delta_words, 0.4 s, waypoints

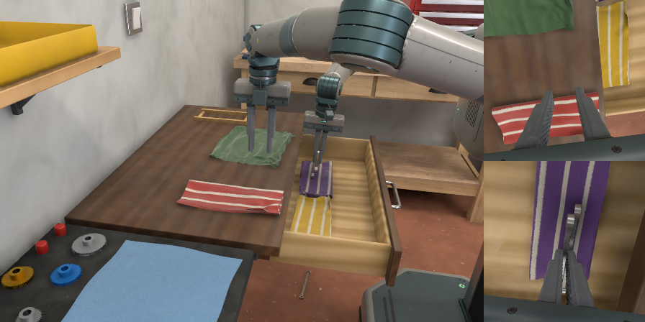R 268 607 1236, -5 100 2, -98 -5 21, 6. L 49 410 906, -1 100 0, 98 1 -22, 34. Base. Camera 1333, 0 45 89, 100 -1 0

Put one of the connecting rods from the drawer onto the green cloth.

R left 13 up 143 near 48 tipaway 1 tipleft 5 close 6 L right 0 B500500500
